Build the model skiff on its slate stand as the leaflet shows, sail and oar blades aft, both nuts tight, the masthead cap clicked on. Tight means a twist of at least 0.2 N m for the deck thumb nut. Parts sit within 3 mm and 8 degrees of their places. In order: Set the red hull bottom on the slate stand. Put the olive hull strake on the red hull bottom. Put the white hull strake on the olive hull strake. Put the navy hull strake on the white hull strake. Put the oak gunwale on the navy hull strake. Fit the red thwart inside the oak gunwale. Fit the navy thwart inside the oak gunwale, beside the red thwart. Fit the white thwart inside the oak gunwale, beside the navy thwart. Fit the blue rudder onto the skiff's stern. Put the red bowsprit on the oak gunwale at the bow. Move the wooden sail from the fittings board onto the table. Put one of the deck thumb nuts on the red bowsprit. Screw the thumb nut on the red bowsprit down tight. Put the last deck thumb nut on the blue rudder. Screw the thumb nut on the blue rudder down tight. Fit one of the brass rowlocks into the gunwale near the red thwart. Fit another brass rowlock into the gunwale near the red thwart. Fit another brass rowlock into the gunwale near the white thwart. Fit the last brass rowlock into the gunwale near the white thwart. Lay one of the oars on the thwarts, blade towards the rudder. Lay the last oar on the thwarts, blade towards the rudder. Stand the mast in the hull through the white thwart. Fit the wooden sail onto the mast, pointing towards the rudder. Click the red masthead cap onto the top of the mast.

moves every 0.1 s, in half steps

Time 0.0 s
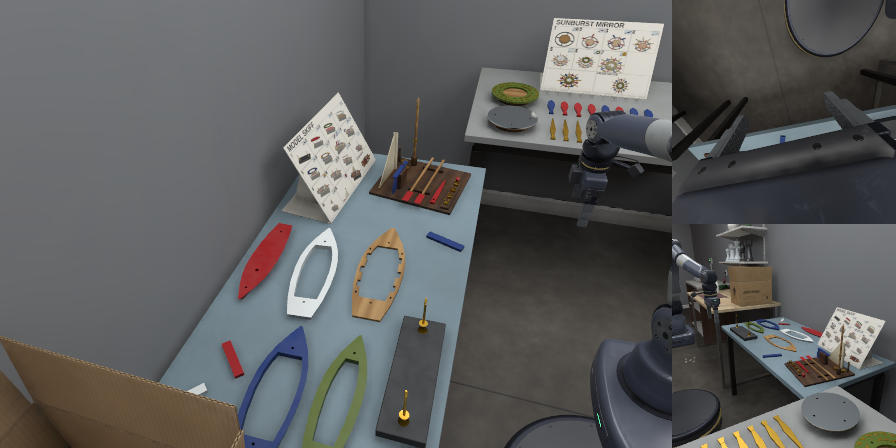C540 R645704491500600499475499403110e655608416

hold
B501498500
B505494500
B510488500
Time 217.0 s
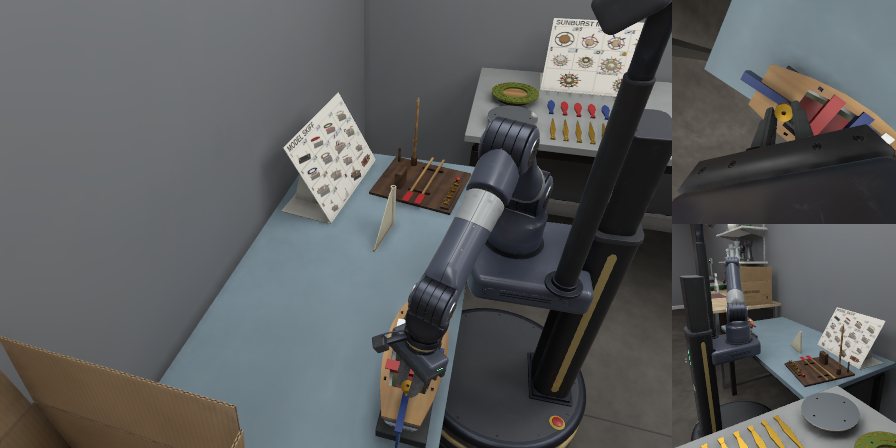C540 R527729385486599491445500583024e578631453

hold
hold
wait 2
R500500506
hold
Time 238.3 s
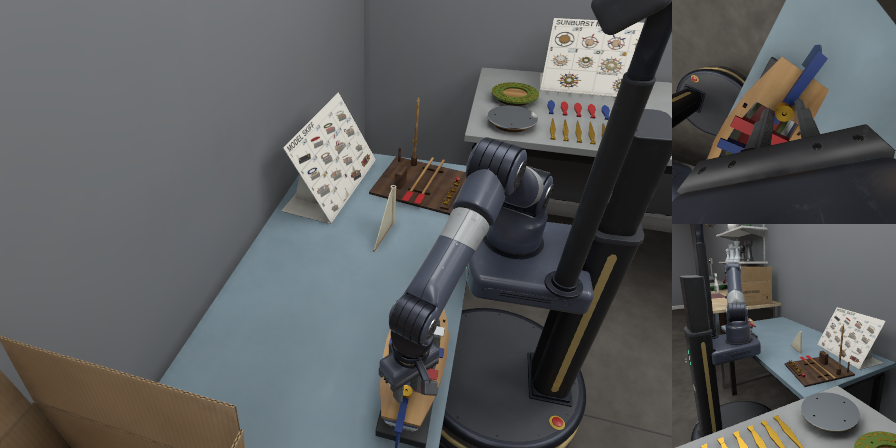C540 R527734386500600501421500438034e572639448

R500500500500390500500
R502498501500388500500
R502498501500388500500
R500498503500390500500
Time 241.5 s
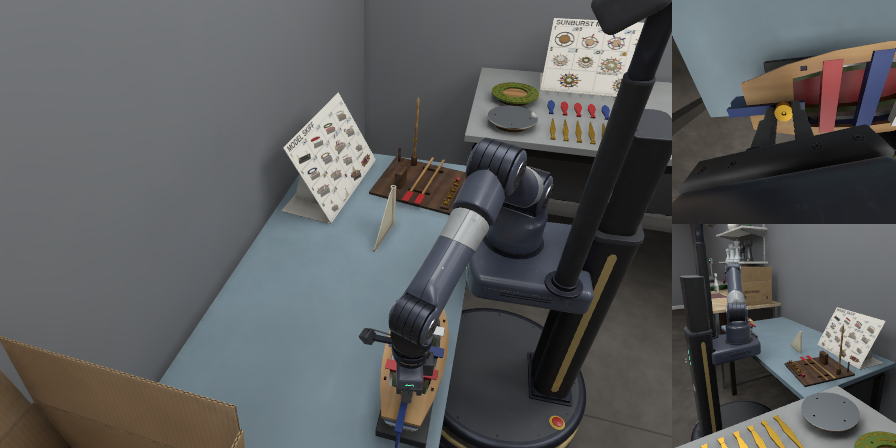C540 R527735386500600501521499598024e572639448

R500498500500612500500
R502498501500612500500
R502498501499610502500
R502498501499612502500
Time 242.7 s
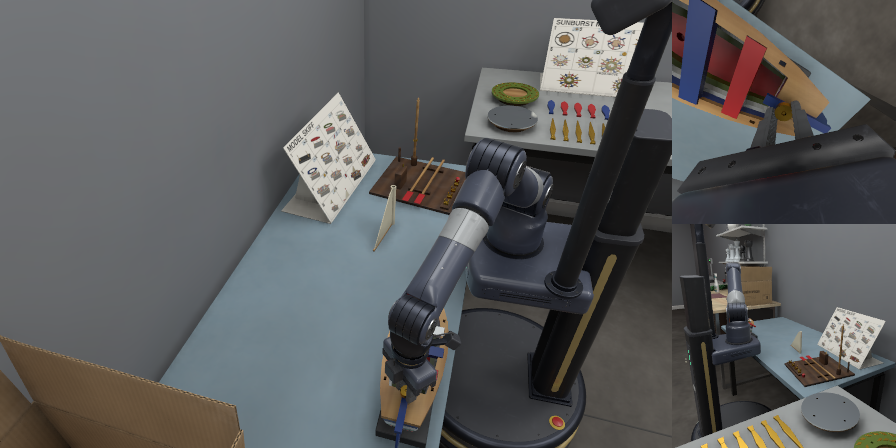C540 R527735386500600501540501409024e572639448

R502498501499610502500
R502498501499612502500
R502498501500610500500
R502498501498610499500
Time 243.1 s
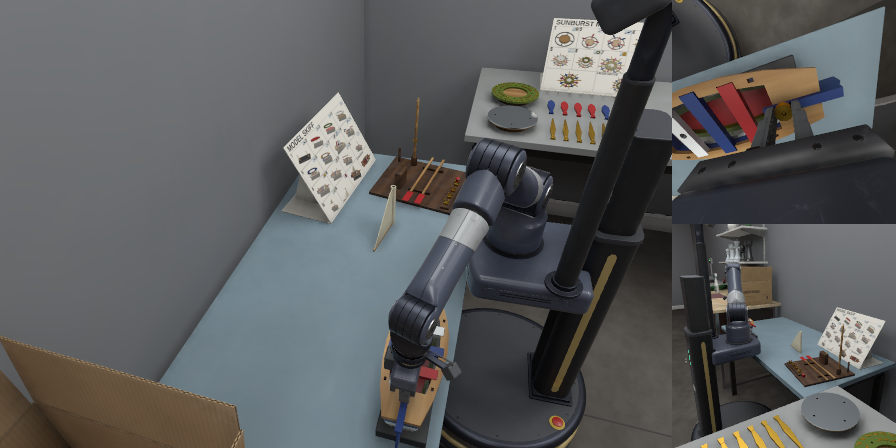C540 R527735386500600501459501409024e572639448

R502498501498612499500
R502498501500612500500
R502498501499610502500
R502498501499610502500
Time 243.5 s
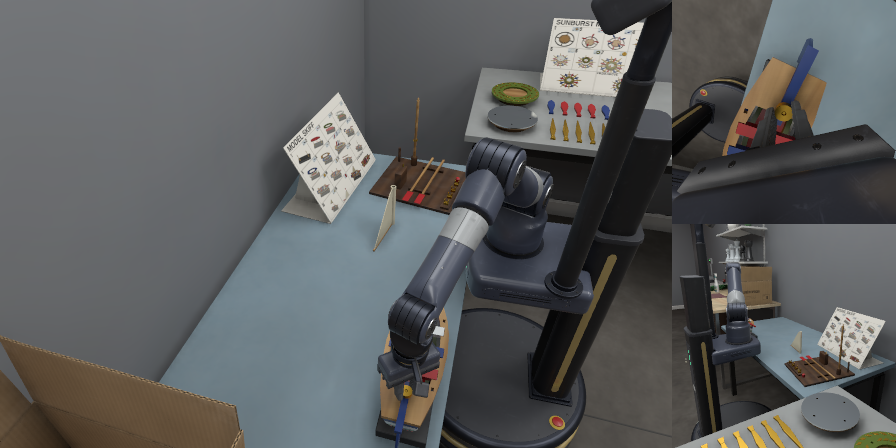C540 R527735386500600500405501469024e572639448

R502498501500610500500
R502498501500612500500
R500498500500586500500
R500498500500540500500
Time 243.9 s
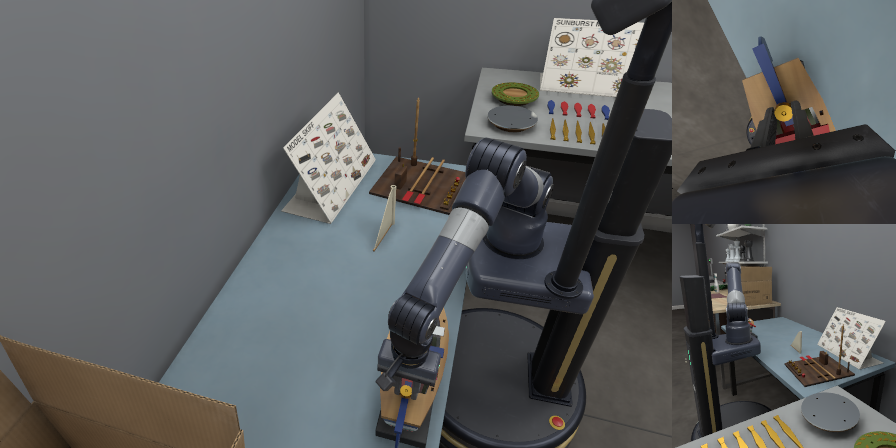C540 R527735386501600501407500537024e572639448

hold
hold
R500498500500500500510
hold
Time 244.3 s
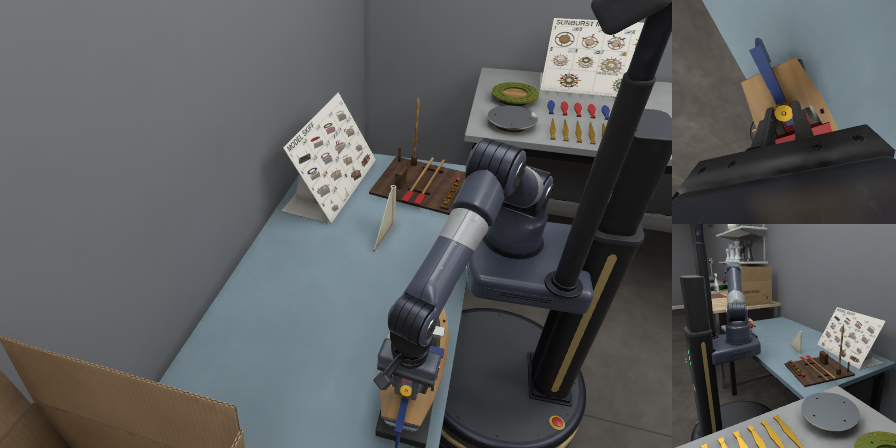C540 R527735386501600501408500539028e572639448

hold
hold
R502500501499492502500
R502500501499454502500
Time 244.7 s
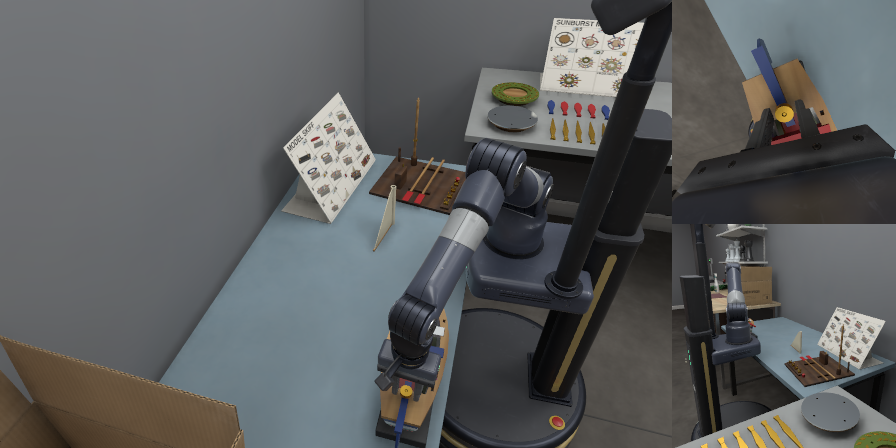C540 R527735386500600500405500532034e572639448

R502498504500412500500
R500498503500394500500
R502498501500390500500
R502498501500388500500
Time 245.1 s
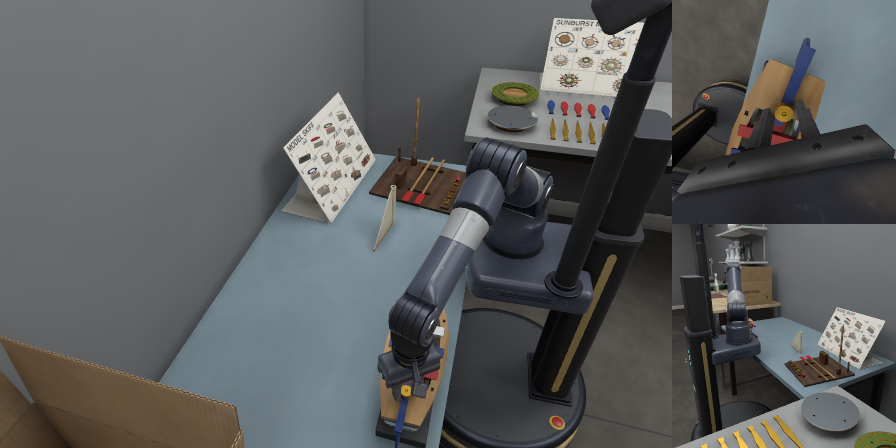C540 R528735386500600500411500455034e572639448

R502498501500390500500
R500498503500390500500
R500498503500388500500
R502498501500390500500
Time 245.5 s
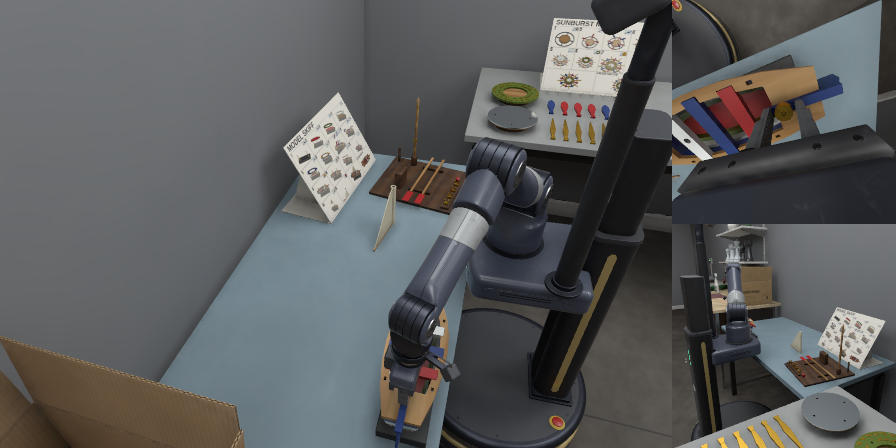C540 R527735386500600500473500404034e572639448

R502500501500390500500
R502500501500388500500
R500498503500388500500
R500498503500388500500
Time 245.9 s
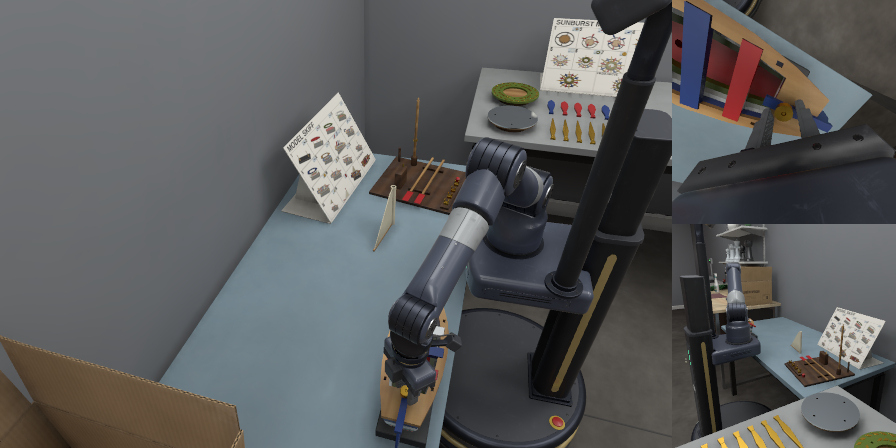C540 R527735386500600500554500416034e572639448

R502498501500388500500
R502500501500390500500
R502498501500390500500
R502498501500388500500
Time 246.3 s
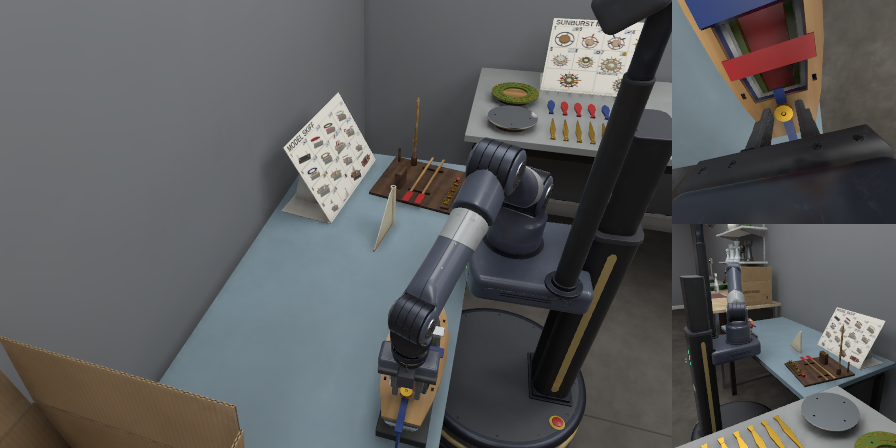C540 R528735386501600500599499484034e572639448

R502498501500388500500
R500500503500388500500
R499498502499390502500
R500498500499390502500
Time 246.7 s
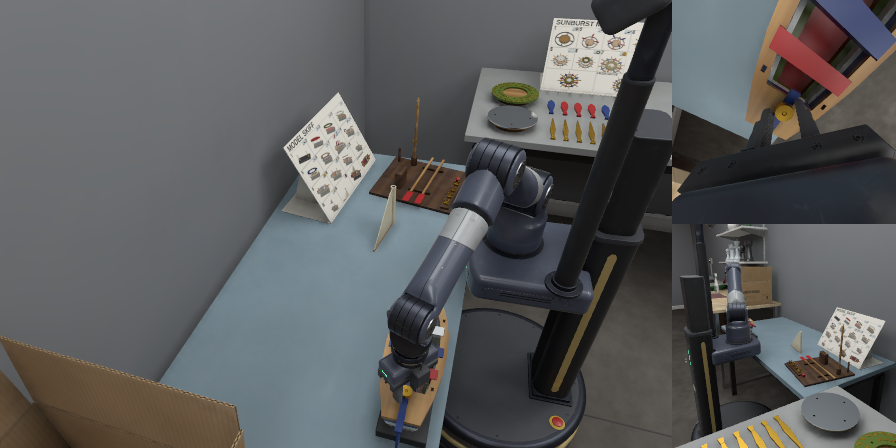C540 R527735386500600500578500563034e572639448

R502498501500390500500
R502498501502390501500
R500498503500390500500
R502498501500388500500
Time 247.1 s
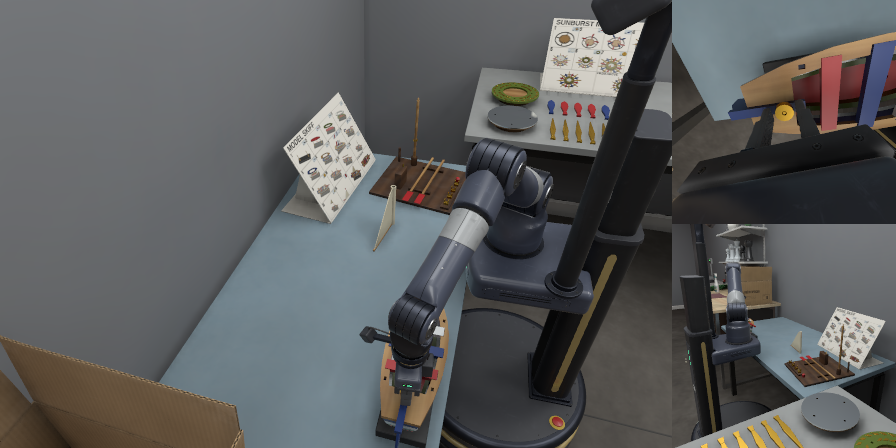C540 R527735386501600501506499600034e572639448

R500500503500396500500
R502500501500436500500
R502498501500476500500
hold
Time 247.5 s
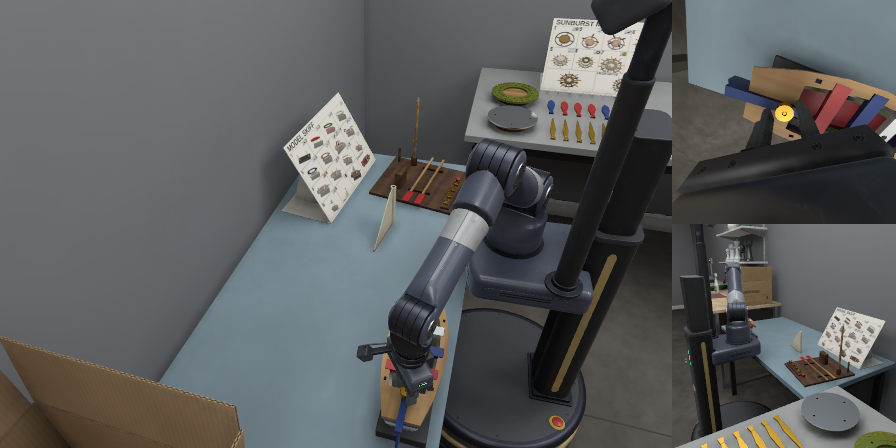C540 R527735386500600501466499594034e572639448

hold
R500498503499502502466
hold
R502498501500500500500
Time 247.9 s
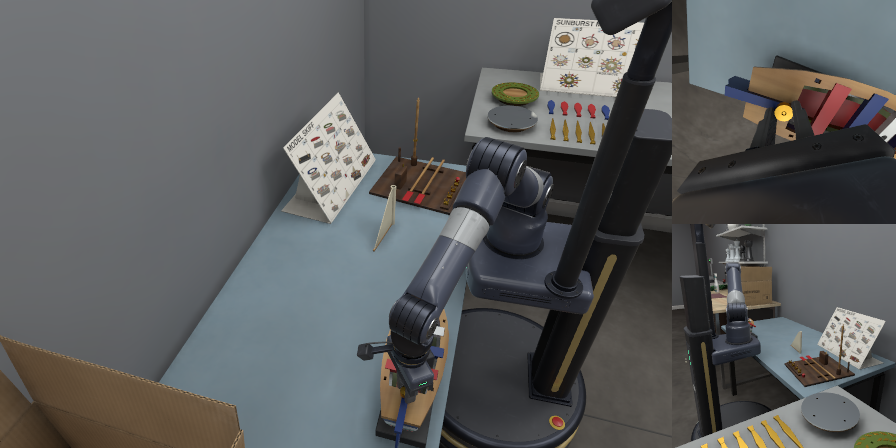C540 R527735386500600501467499594024e572639448

R502500501
R502500501500508500500
R502500501500546500500
R502500501500588500500
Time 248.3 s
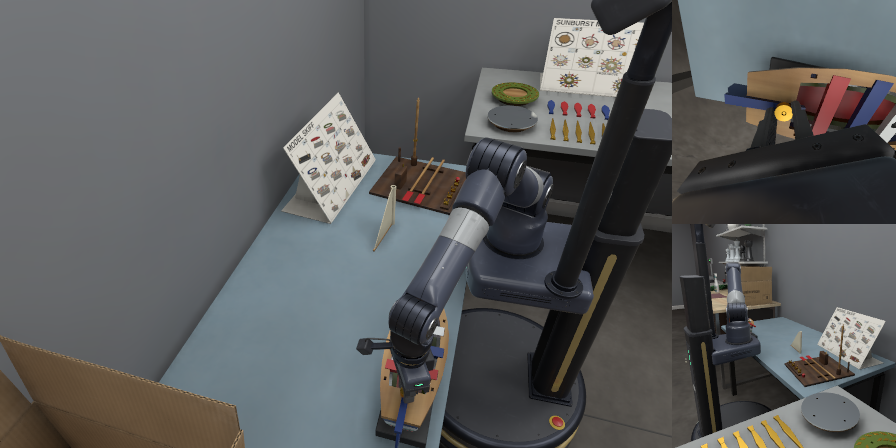C540 R527735386500600501490499600024e572639448

R502500501500606500500
R502500501500610500500
R502500501500610500500
R502500501500612500500
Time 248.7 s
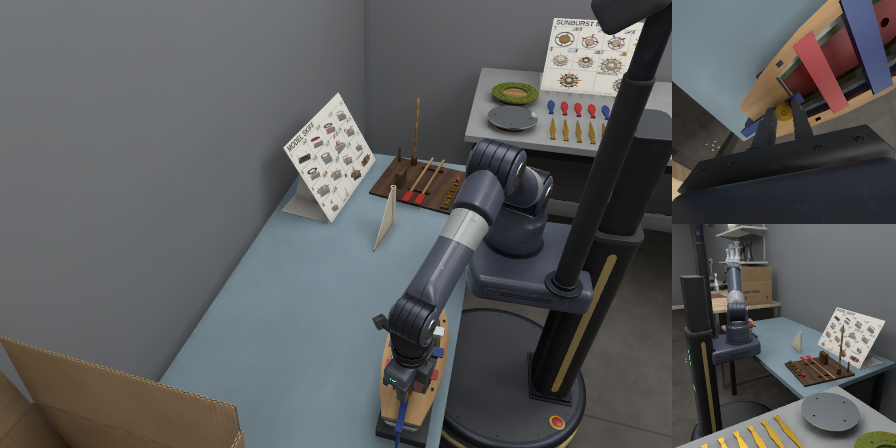C540 R527735386500600501567499574024e572639448

R502500501499610502500
R502500501499612502500
R502500501500612500500
R502500501500610500500
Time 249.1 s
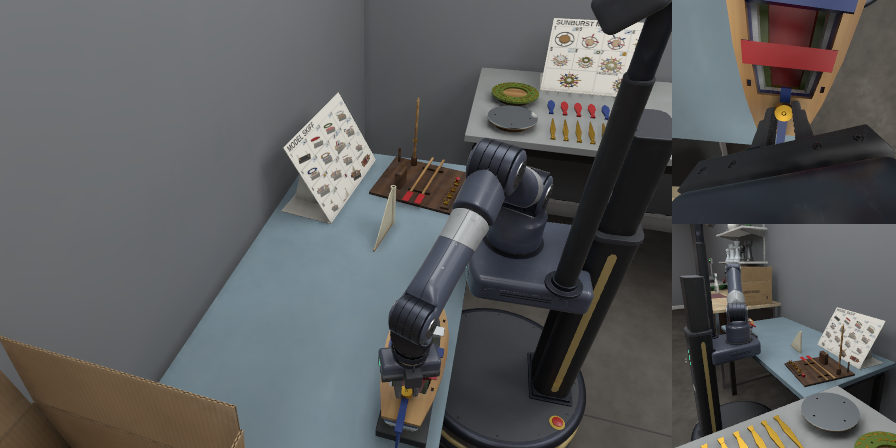C540 R527735386500600501600500500024e572639448

R502500501500612500500
R502500501500612500500
R502500501499612502500
R502500501499612502500
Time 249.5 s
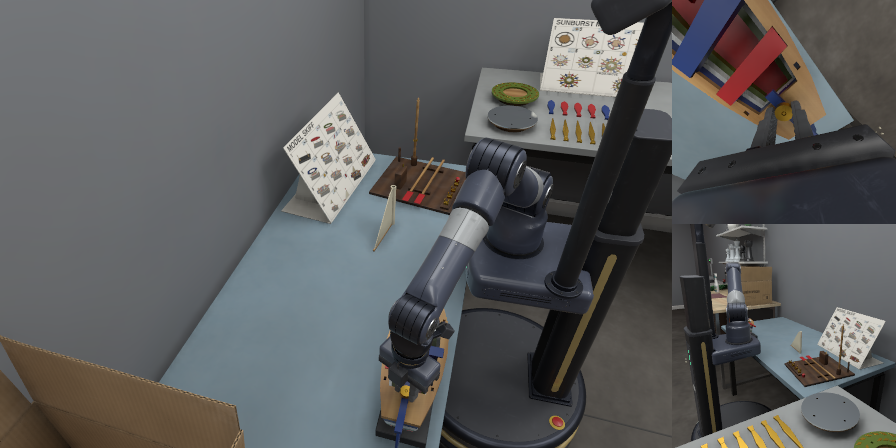C540 R527735386500600501566500425024e572639448

R502500501500610500500
R502500501500610500500
R502498501500612500500
R502498501500612500500
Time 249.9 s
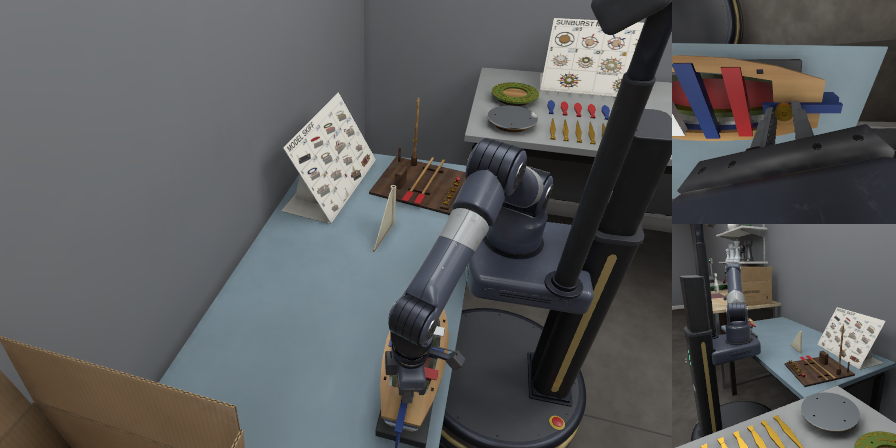C540 R528735386500600501489501401024e572639448

R500498500499612502500
R500500500499612502500
R502498501499612502500
R502498501498612499500
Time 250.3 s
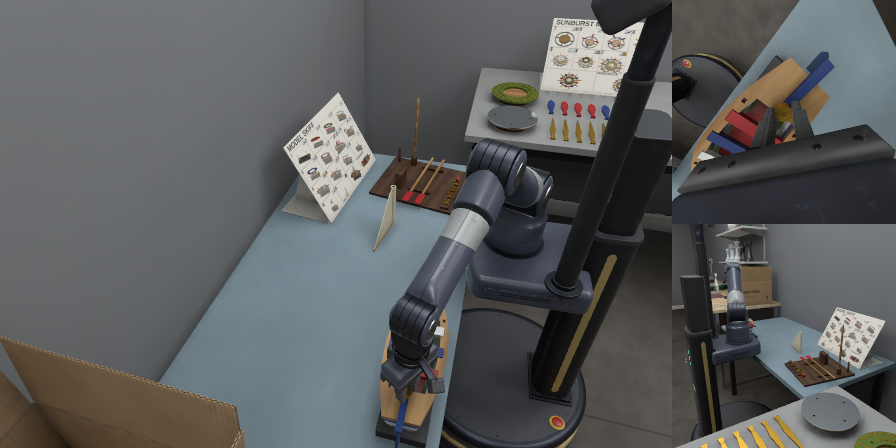C540 R528735386500600501419500441025e572639448

R500498503498612499500
R500500503500612500500
R502498501500612500500
R502498501500606500500
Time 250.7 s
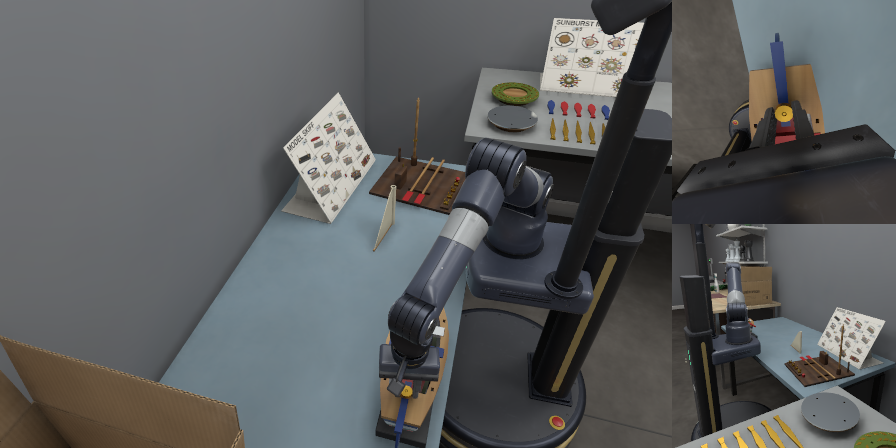C540 R527735386501600500402500521025e572639448

R502498501500568500500
hold
hold
R502498501500502500500
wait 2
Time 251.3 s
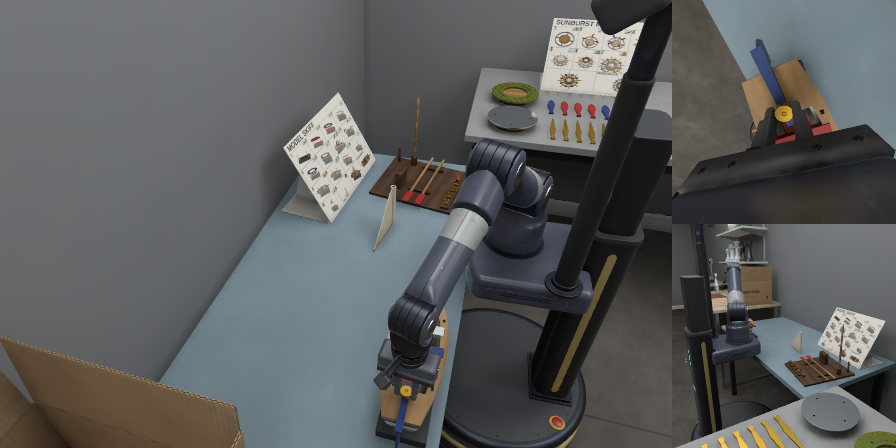C540 R527735386500600500408500539024e572639448

R502498501500500500510
hold
hold
R500500503
hold
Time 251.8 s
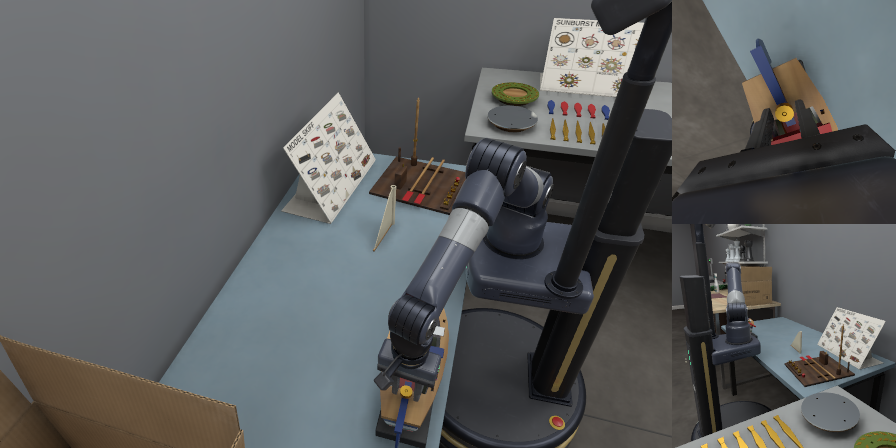C540 R527735386501600501408500539034e572639448

hold
hold
R502476501
R503454508
R511442539
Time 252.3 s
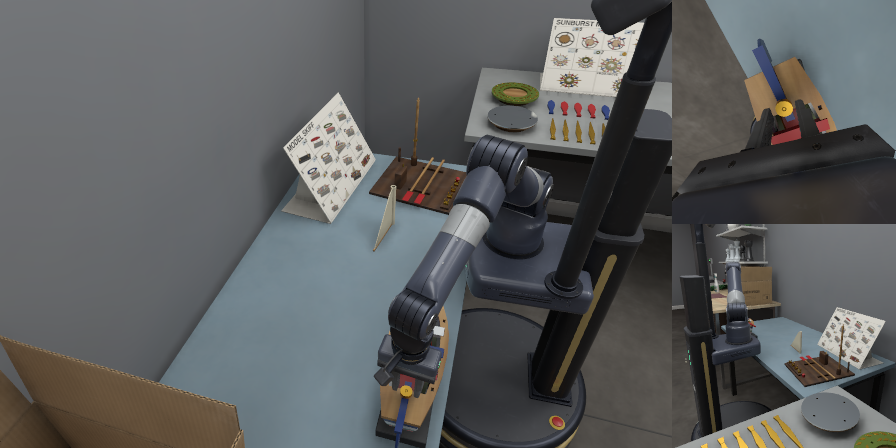C540 R528730386500600500408500539034e573637449

R521446574500502500500
R529466601
R534492617
R536504626
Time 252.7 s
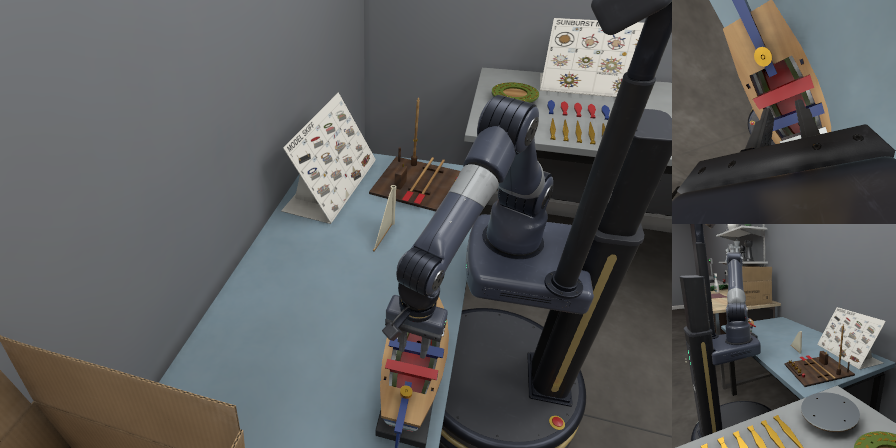C540 R533723407500600500408500540034e580622464

R538508625500502500500
R536508624
R535508625
R536508626
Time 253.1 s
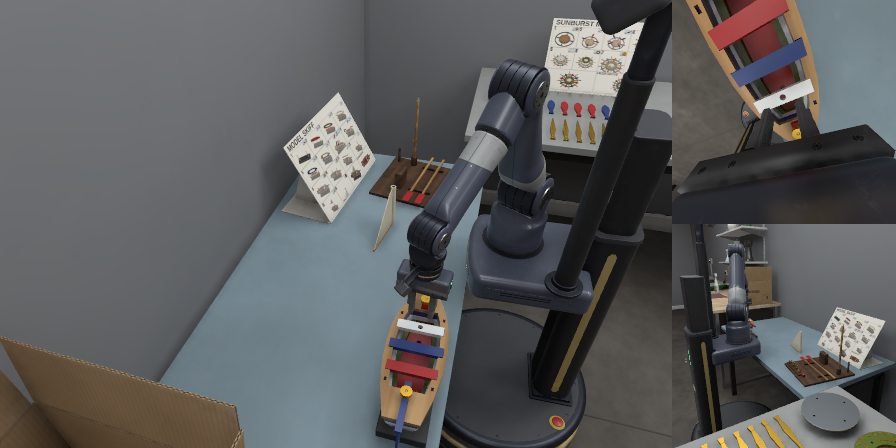C540 R541725434500600499409500541034e588612480

R536508624503502500500
R536508624
R536510626
R536510624
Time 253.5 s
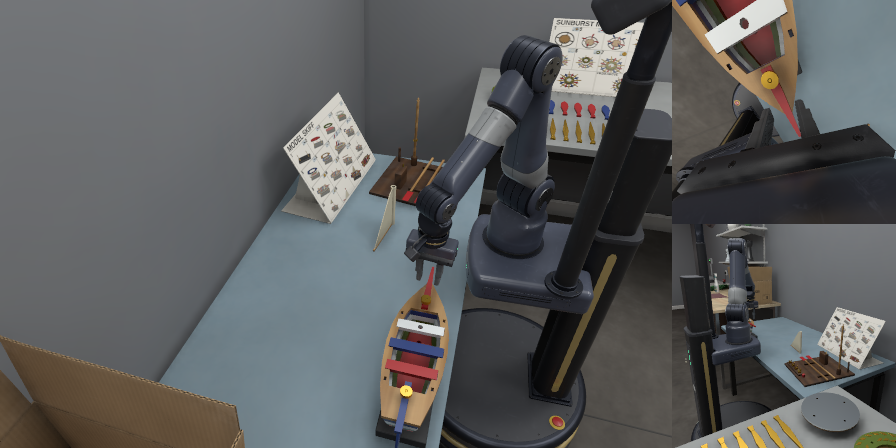C540 R549727461500600500409500542034e597607494

R536508624500502500500
R535508625
R535508625
R533508624503500500500
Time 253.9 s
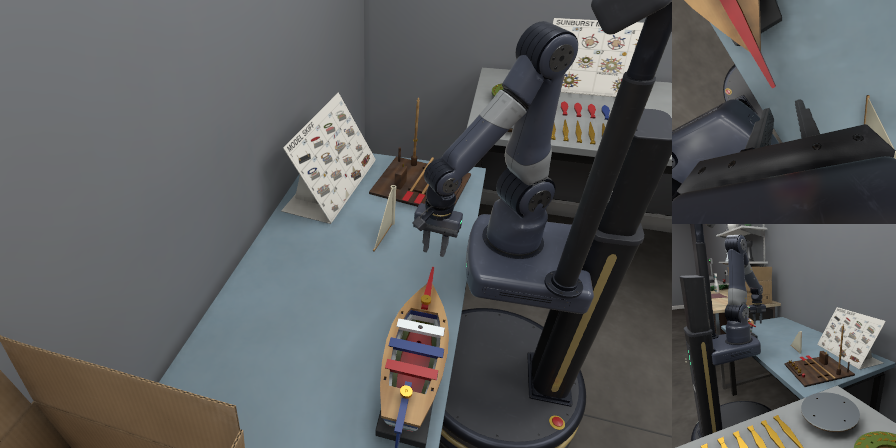C540 R557729488500600499409501542034e607604504

R533508624
R535510625503502500500
R535510625
R534508627
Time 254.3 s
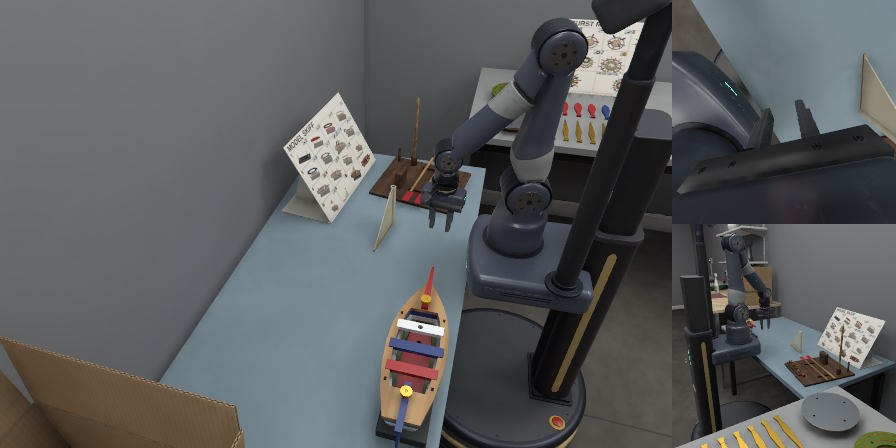C540 R565731514500600498410501543034e613604506

R532508625
R534510629503502500500
R535510628
R535508628
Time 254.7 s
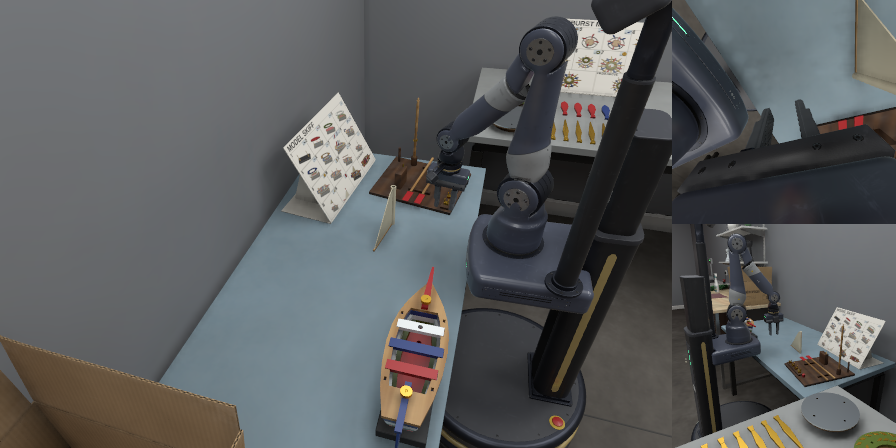C540 R572734541499600498410500544034e608604511

R535508628
R535514628503502497500
R532522622
R528540609
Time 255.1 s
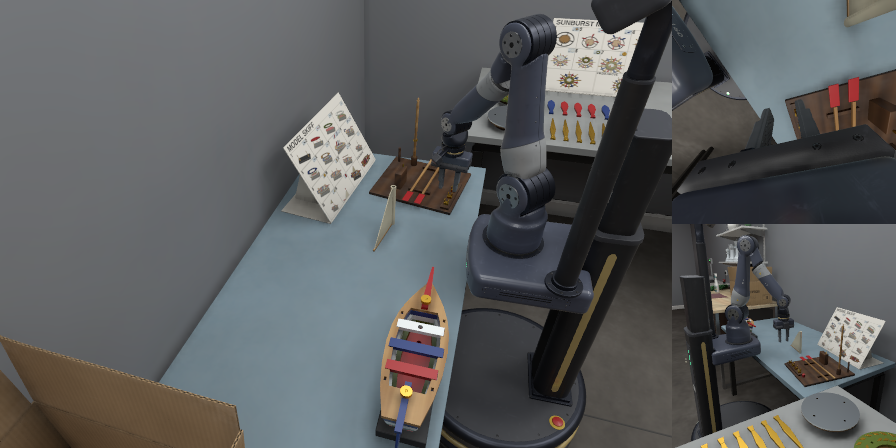C540 R580737567500600498411501545034e603607527

R524558589
R514566557503500500500
R505562531
R501542514
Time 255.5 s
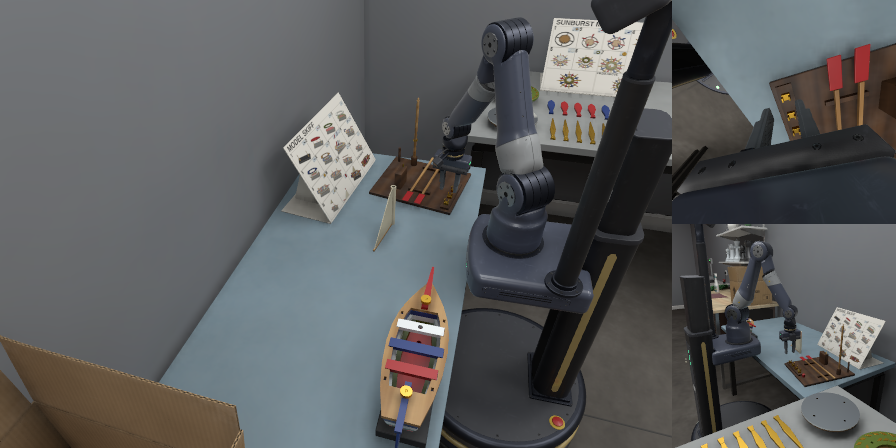C540 R583750580500600499411500545034e598615546

R500522506
R500508500
hold
hold
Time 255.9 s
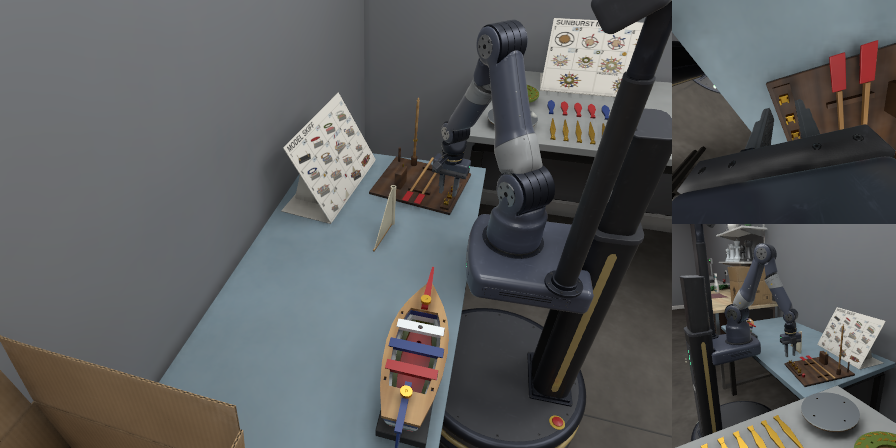C540 R583753580500600499411500545034e597617549

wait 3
R498500499
hold
hold
R501500498
hold
R500502500
R500520500
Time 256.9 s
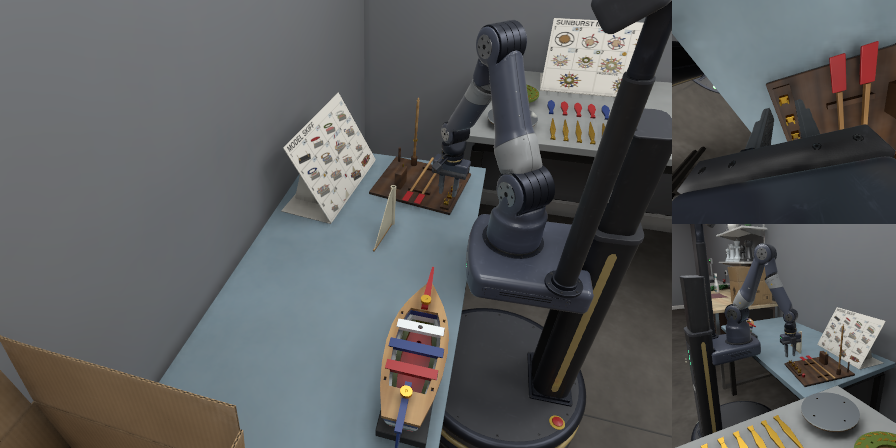C540 R583754580500600500411500545034e596617549

R501540498
R501546498
R500542500
R500526500
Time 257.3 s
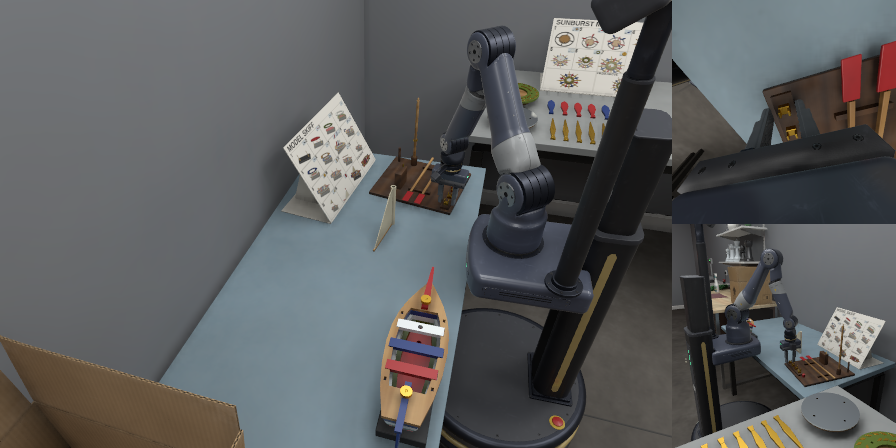C540 R583763580500600499411500545034e593623557

hold
hold
hold
R500500500500500500466
hold
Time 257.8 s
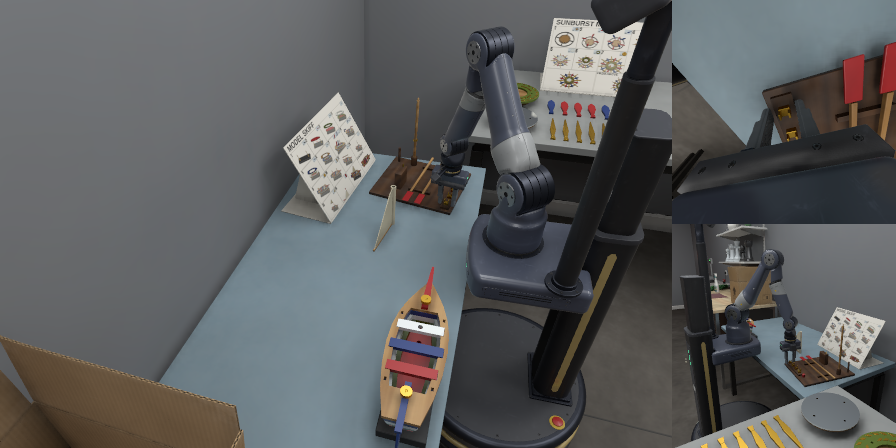C540 R583763580500600499411500545032e593623558

hold
hold
hold
hold
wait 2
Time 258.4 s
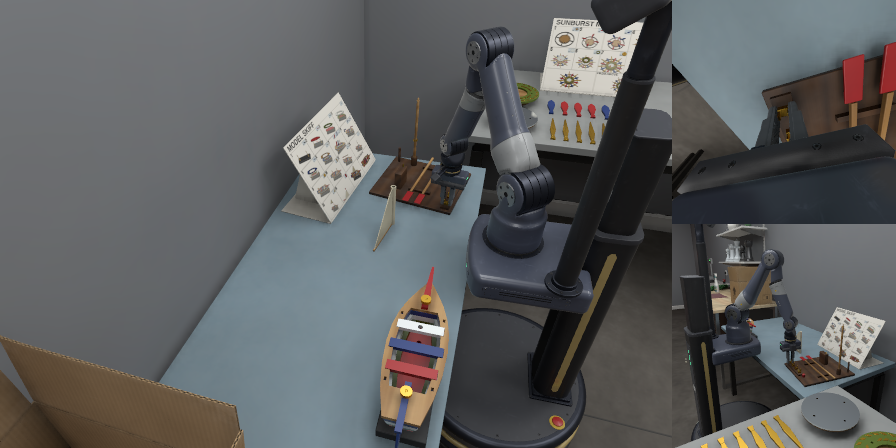C540 R583763580500600499411500545015e593624558

R497480495
R495462485
R479456453500498500500
R463458423
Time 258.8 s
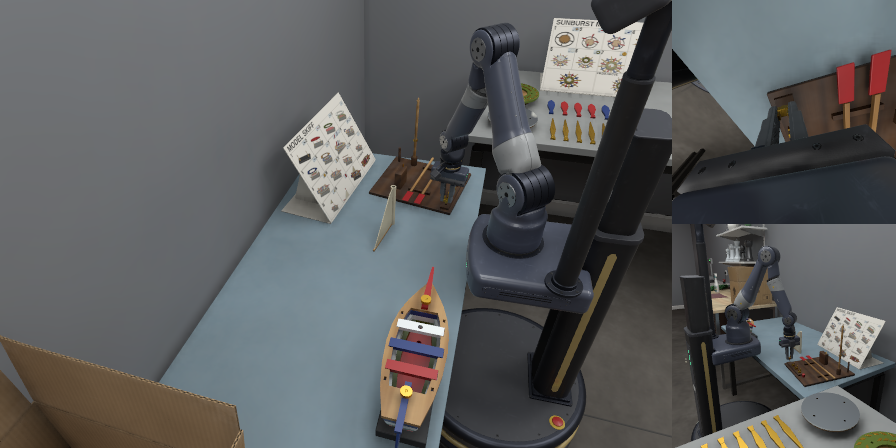C540 R581757576500600500411500545015e593618551

R453466401500496500500
R450476396
R448480392497498500500
R446480388497496500500
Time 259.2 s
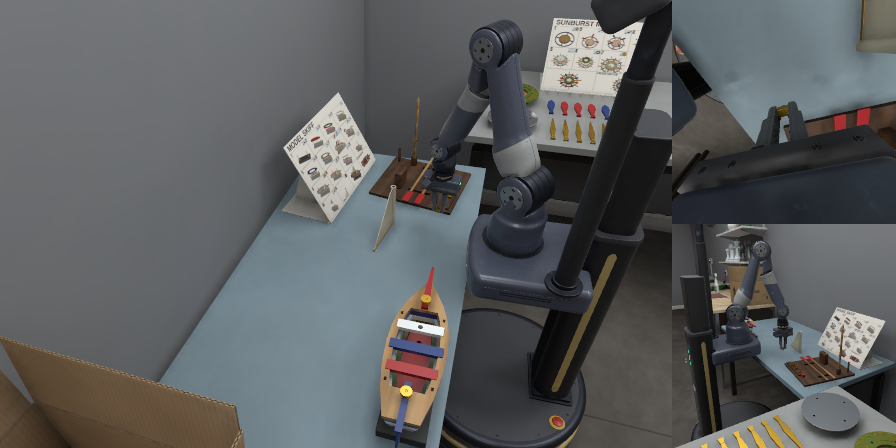C540 R571751554501600500410501543015e589612534

R448480389499496502500
R448478389
R448478389499498502500
R448480389497496500500
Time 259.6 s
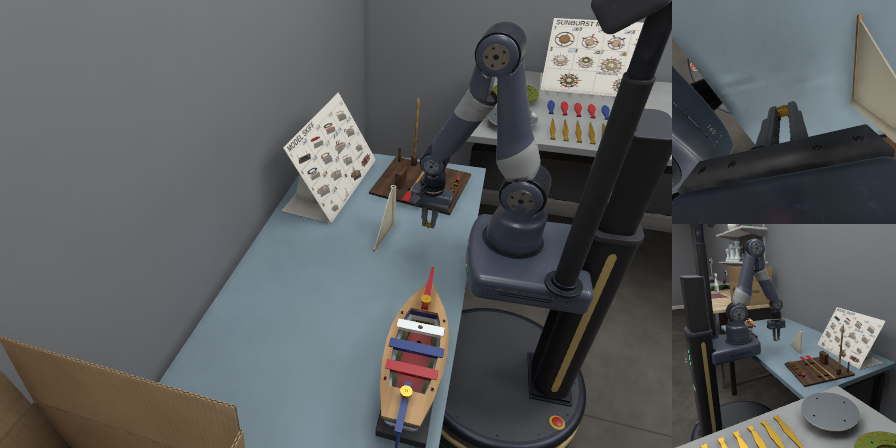C540 R559746530501600501409500541015e587609517

R446480391
R446478391496498502500
R446478391497496500500
R445478389
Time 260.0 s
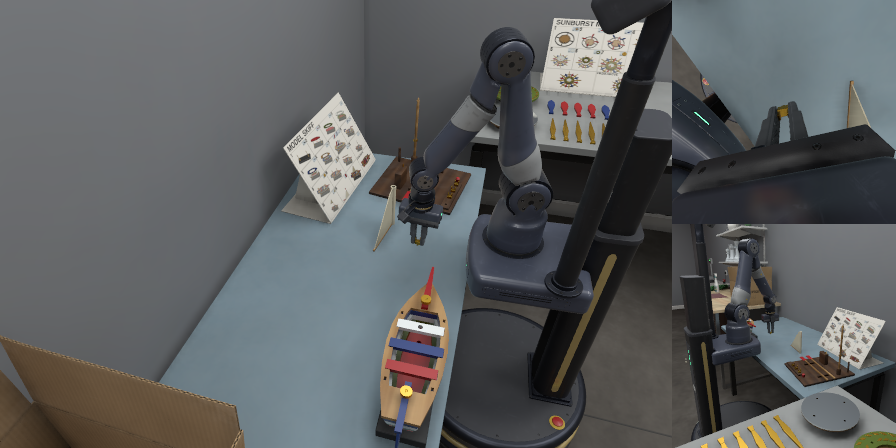C540 R548742506501600501408501538015e587608506

R445480389499498502500
R448480392499496502500
R446478388497496500500
R448478389
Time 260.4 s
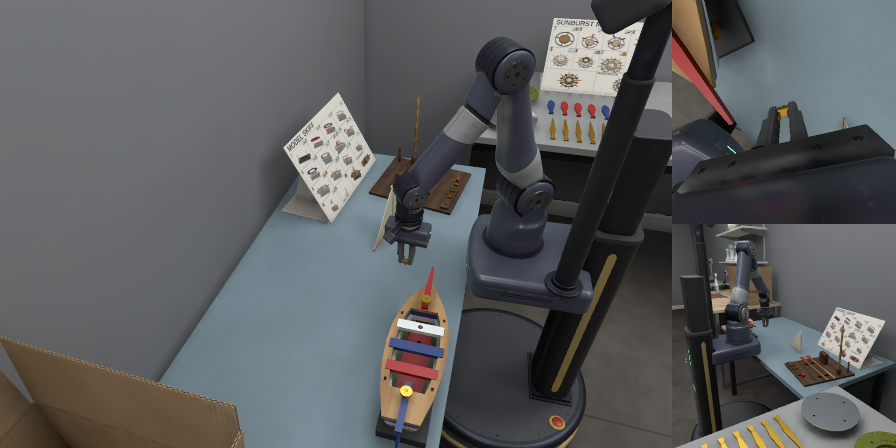C540 R536737482501600501407500536015e584610497

R449478388497498500500
R451480389497496500500
R452480387499496502500
R453480386
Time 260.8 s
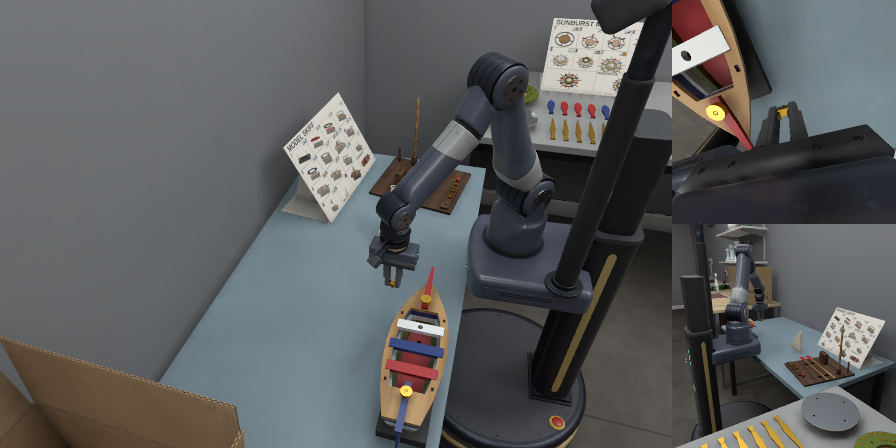C540 R526733458501600501406500534015e578614486

R456478386498498499500
R462478388498496499500
R466478386499496502500
R471478383499496502500
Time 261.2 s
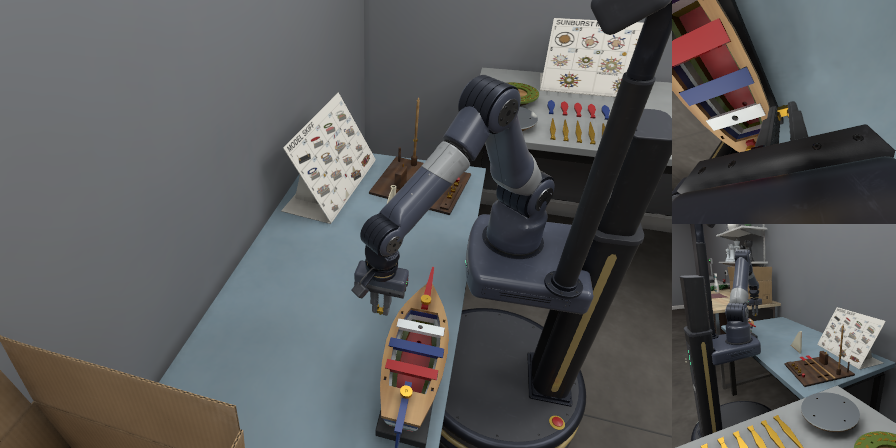C540 R517728432501600501405500532015e572621474

R484478383
R499482385497498500500
R510496390499498502500
R517510401499498502500
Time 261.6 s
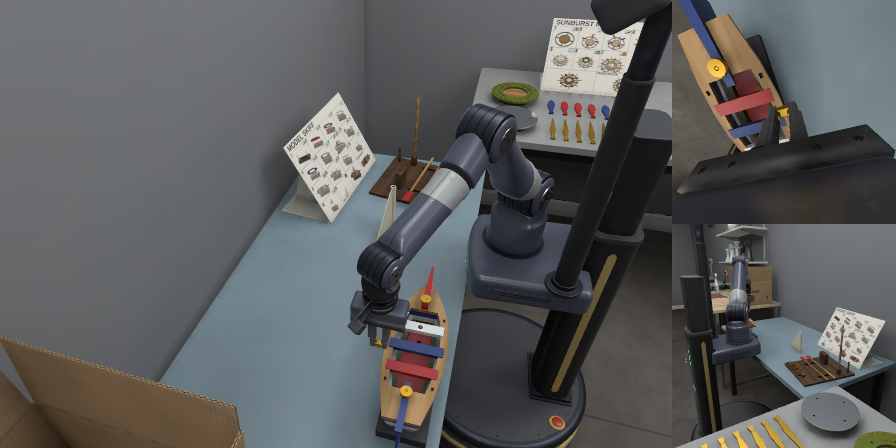C540 R516726407500600501405500530015e569630461

R515526434
R509536465498498499500
R503530487
R501516498
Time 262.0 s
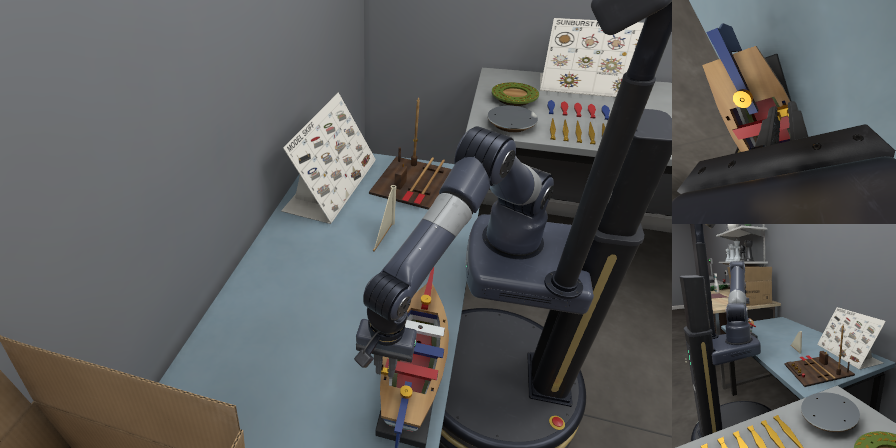C540 R518732397501600501404501529015e568637454

hold
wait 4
R503498503
hold
R503498503
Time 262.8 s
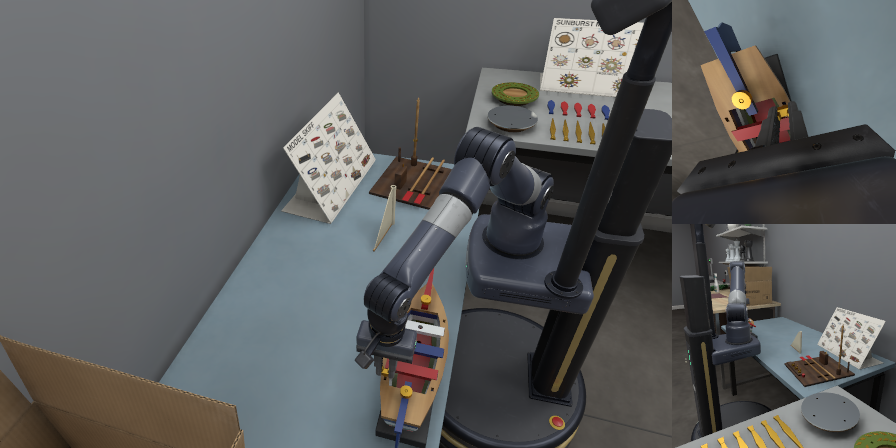C540 R518733397501600500404501529015e568636454

hold
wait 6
R500504503
R500508503499500502500
R500510503
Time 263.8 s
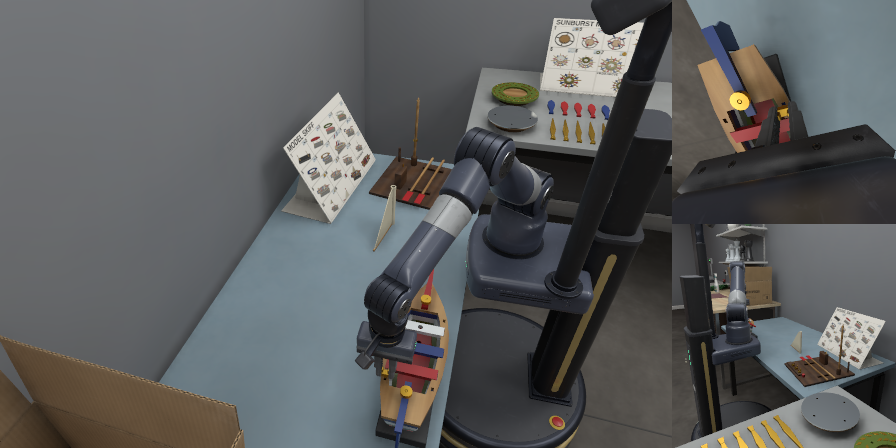C540 R518734397500600500404500529015e568637454

R502508501
R502512501
R502514501
R502510501
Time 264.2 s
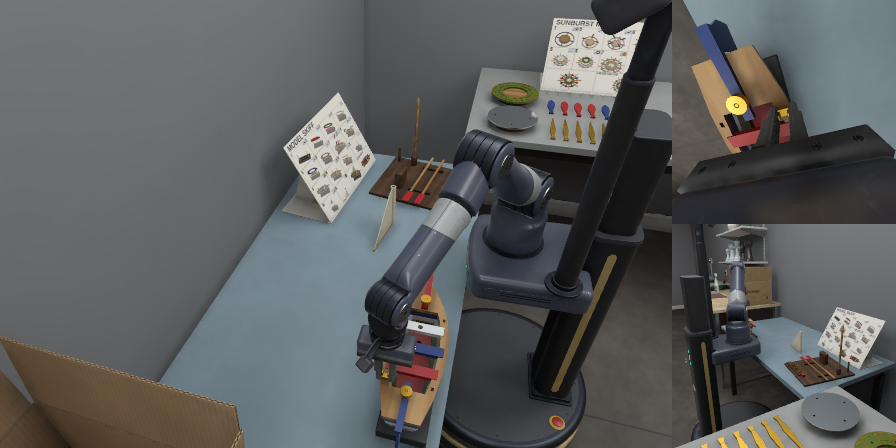C540 R518737397500600500404500529015e567637453

hold
hold
R502500501500500500519
hold
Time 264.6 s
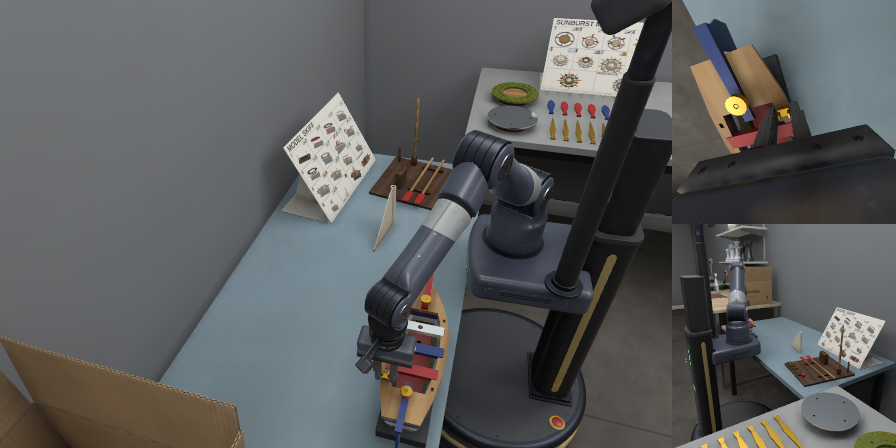C540 R518737397500600500404500529025e567638453

hold
hold
hold
hold
R500476503
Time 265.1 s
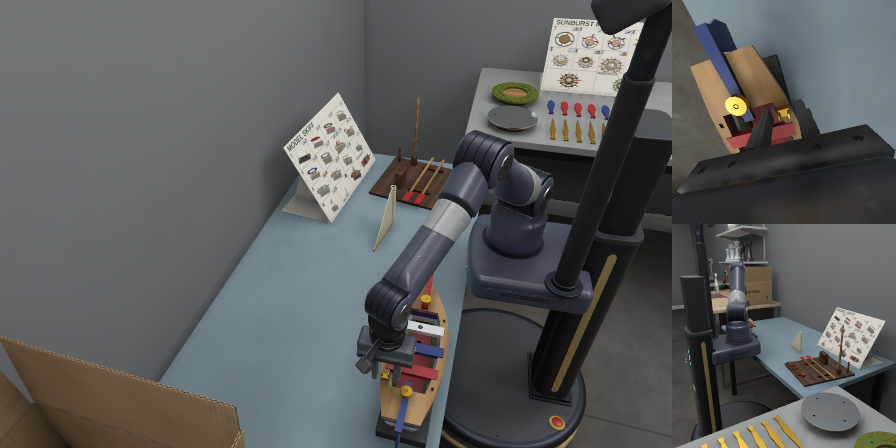C540 R518737397500600500404500529034e567638453

R502454507
R505438531
R513438561500502500500
R517462594
